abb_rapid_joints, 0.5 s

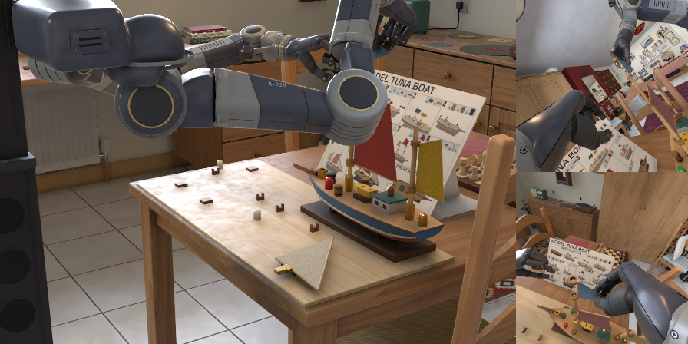R joints 25 89 -44 74 64 -88 48, 618 -88 405, 3 45 -89, 100 -2 2, 0, tips 16 38 125, 25 53 126, 7 53 126, -10 42 57, -22 42 52. L joints 34 70 -55 53 131 -59 -73, 673 110 309, 32 -69 -65, -27 58 -76, 10, tips 15 -29 125, 15 -65 125, 7 -43 74, -9 -41 66, -21 -39 59. Torso joints 523. Base. Camera -359 -1230 651, 50 81 -32, 85 -52 -1
T_ROB_R: MoveAbsJ [25.2,88.7,-44.3,73.9,64.0,-87.6,47.8], vmax, fine, tool0;
T_ROB_R: g_MoveTo 0.1;
T_ROB_R: Set_thumb [16.1,38.0,124.5];
T_ROB_R: Set_index [24.5,53.2,125.9];
T_ROB_R: Set_middle [6.5,53.0,125.7];
T_ROB_R: Set_ring [-10.2,42.3,57.1];
T_ROB_R: Set_little [-21.7,41.6,52.3];
T_ROB_L: MoveAbsJ [34.3,70.1,-55.4,52.7,130.9,-59.0,-73.2], vmax, fine, tool0;
T_ROB_L: g_MoveTo 10.3;
T_ROB_L: Set_thumb [14.7,-28.8,124.6];
T_ROB_L: Set_index [15.2,-64.8,125.5];
T_ROB_L: Set_middle [6.6,-43.3,73.6];
T_ROB_L: Set_ring [-9.5,-40.5,65.6];
T_ROB_L: Set_little [-20.9,-39.0,59.5];
Set_torso [523.4];
Set_base [0.0,0.0,0.0];

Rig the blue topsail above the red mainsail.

T_ROB_R: MoveAbsJ [26.5,82.4,-46.2,78.5,60.9,-84.9,48.3], vmax, fine, tool0;
T_ROB_R: g_MoveTo 0.2;
T_ROB_R: Set_thumb [16.9,45.2,122.2];
T_ROB_R: Set_index [23.6,49.8,124.7];
T_ROB_R: Set_middle [6.2,49.6,124.1];
T_ROB_R: Set_ring [-10.3,42.6,56.8];
T_ROB_R: Set_little [-21.1,40.8,53.0];
T_ROB_L: g_MoveTo 10.6;
T_ROB_L: Set_thumb [14.8,-28.0,124.7];
T_ROB_L: Set_index [15.3,-65.0,125.6];
T_ROB_L: Set_middle [6.5,-43.4,73.2];
T_ROB_L: Set_ring [-9.5,-40.6,65.6];
T_ROB_L: Set_little [-20.7,-38.9,59.5];
